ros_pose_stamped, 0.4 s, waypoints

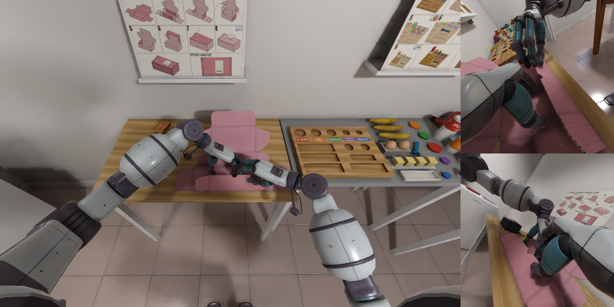R 520 -65 76, 33 57 -76, 38 65 65, 38, tips 19 30 153, 30 88 154, 6 88 155. L 574 27 24, -10 -2 -100, 0 100 -2, 70, tips 22 -13 153, 30 -103 155, 6 -103 155. Base. Head 0 52. Camera 131 0 719, 62 0 -79, 0 -100 0
right_pose: {position: {x: 0.5202, y: -0.0649, z: 0.0763}, orientation: {x: 0.245, y: 0.905, z: 0.337, w: 0.091}}
right_gripper: {position: 0.0379}
right_thumb: {thumb_x: 0.0192, thumb_y: 0.0298, thumb_z: 0.1527}
right_index: {index_x: 0.0298, index_y: 0.0880, index_z: 0.1544}
right_middle: {middle_x: 0.0060, middle_y: 0.0882, middle_z: 0.1549}
left_pose: {position: {x: 0.5737, y: 0.0270, z: 0.0239}, orientation: {x: -0.001, y: -0.999, z: 0.012, w: 0.048}}
left_gripper: {position: 0.0698}
left_thumb: {thumb_x: 0.0223, thumb_y: -0.0127, thumb_z: 0.1534}
left_index: {index_x: 0.0299, index_y: -0.1031, index_z: 0.1547}
left_middle: {middle_x: 0.0062, middle_y: -0.1029, middle_z: 0.1546}
base: {forward: 0.0000, left: 0.0000, turn_left: 0.000}
head: {pan: 0.000, tilt: 0.907}

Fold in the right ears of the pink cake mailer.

right_pose: {position: {x: 0.4716, y: -0.0713, z: 0.0830}, orientation: {x: 0.341, y: 0.875, z: 0.319, w: 0.124}}
right_gripper: {position: 0.0429}
right_thumb: {thumb_x: 0.0185, thumb_y: 0.0248, thumb_z: 0.1534}
right_index: {index_x: 0.0298, index_y: 0.0894, index_z: 0.1545}
left_pose: {position: {x: 0.5714, y: 0.0284, z: 0.0099}, orientation: {x: -0.003, y: -0.998, z: 0.015, w: 0.056}}
left_gripper: {position: 0.0708}
left_thumb: {thumb_x: 0.0189, thumb_y: -0.0129, thumb_z: 0.1534}
left_index: {index_x: 0.0299, index_y: -0.1028, index_z: 0.1547}
left_middle: {middle_x: 0.0064, middle_y: -0.1054, middle_z: 0.1559}
base: {forward: 0.0000, left: 0.0001, turn_left: 0.000}
head: {pan: -0.002, tilt: 0.908}
